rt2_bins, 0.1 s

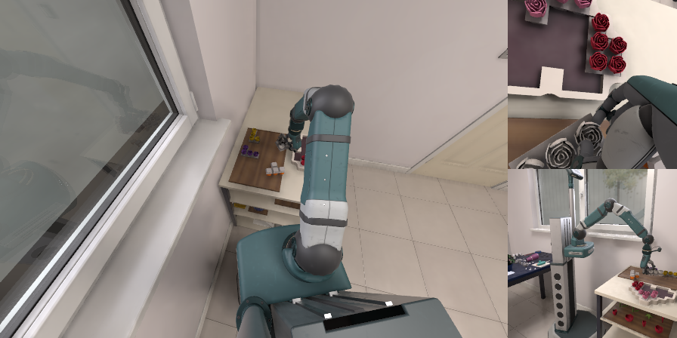R 623 -117 97, 51 32 -80, -69 -42 -60, 13, tips 18 26 107, 18 65 108, 7 44 63. Base. Camera 11 162 805, 56 -8 -83, -15 -99 0

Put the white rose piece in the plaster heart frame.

0 134 105 127 128 128 102 255 128 128 128 128 128 128 128 128 128 128 128 128
